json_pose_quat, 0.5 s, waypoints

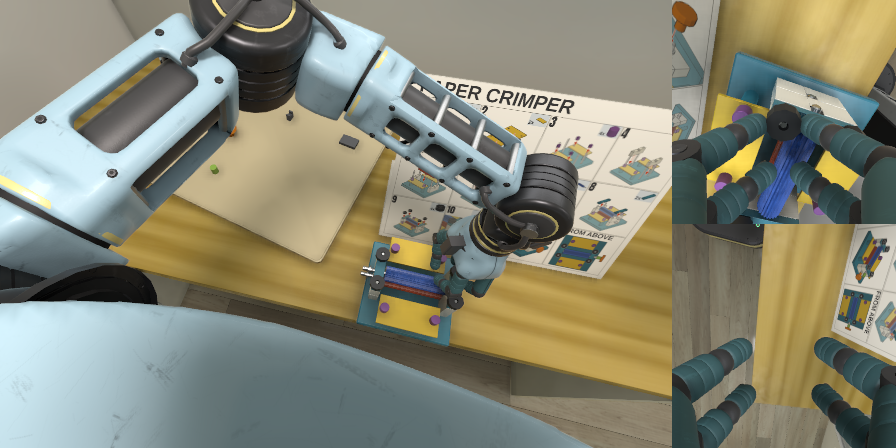R 323 -343 305, 0 0 -100, 97 24 0, 40, tips 19 -28 131, 19 28 131, -19 28 131, -19 -28 132. L 330 -95 98, -4 8 -100, -91 -41 0, 20, tips 19 18 131, 19 -18 131, -19 -13 129, -19 12 129. Base. Head 19 63. Camera 113 18 597, 43 15 -89, 33 -94 0
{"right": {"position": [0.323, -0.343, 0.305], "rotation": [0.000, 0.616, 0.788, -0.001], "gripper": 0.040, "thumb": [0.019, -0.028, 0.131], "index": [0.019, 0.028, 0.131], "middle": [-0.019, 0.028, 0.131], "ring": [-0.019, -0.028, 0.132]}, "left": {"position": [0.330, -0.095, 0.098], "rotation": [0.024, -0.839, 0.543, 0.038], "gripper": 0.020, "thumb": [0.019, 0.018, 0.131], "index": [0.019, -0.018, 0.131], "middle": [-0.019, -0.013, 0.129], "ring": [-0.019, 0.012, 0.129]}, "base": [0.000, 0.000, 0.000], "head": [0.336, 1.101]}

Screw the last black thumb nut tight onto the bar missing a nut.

{"right": {"rotation": [0.000, 0.612, 0.791, -0.002]}, "left": {"position": [0.340, -0.094, 0.098], "rotation": [0.033, -0.651, 0.758, 0.030], "gripper": 0.002, "thumb": [0.019, -0.004, 0.121], "index": [0.019, 0.013, 0.114], "middle": [-0.019, 0.015, 0.114], "ring": [-0.019, -0.017, 0.113]}, "base": [0.001, 0.000, 0.000]}
